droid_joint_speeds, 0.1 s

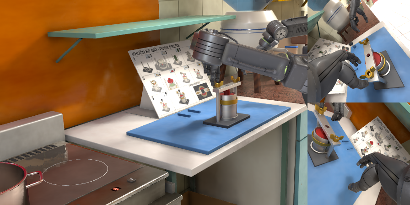R joints 131 62 -120 124 86 -56 39, 477 -195 186, 0 0 -100, 91 41 0, 56, tips 13 5 105, 20 74 105, 5 74 105, -8 34 55, -18 34 49. L joints 114 41 -105 102 116 -51 -14, 507 63 188, 0 0 -100, -37 93 0, 50, tips 13 -8 104, 20 -70 105, 5 -71 105, -8 -34 56, -18 -33 50. Torso joints 703. Base. Camera -406 1464 533, 64 -73 -24, -76 -65 -5

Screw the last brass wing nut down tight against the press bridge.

[0.00, 0.01, 0.00, 0.00, 0.00, 0.00, -0.01, 0.30, 0.000, 0.000, 0.000, 0.000, 0.000, 0.000, 0.000, 0.000, 0.000, 0.000, 0.000, 0.000, 0.000, 0.000, 0.000, -0.07, -0.24, 0.03, -0.20, -0.02, 0.02, 0.04, 0.38, 0.000, 0.000, 0.000, 0.000, 0.000, 0.000, 0.000, 0.000, 0.000, 0.000, 0.000, 0.000, 0.000, 0.000, 0.000, 0.000, 0.000, 0.000, 0.00]
